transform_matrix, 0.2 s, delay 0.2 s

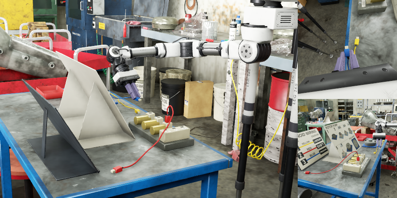R 675 -239 56, -24 63 -74, 93 36 0, 15. Base. Camera 1314 1380 527, -38 -88 -27, -92 39 3
matrix: -0.264 0.933 -0.245 0.675 0.686 0.360 0.632 -0.239 0.678 -0.001 -0.735 0.056; gripper: 0.015
base: 0.000 0.000 0.000

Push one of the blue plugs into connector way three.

matrix: -0.263 0.933 -0.247 0.675 0.683 0.361 0.635 -0.238 0.681 -0.002 -0.732 0.058; gripper: 0.007
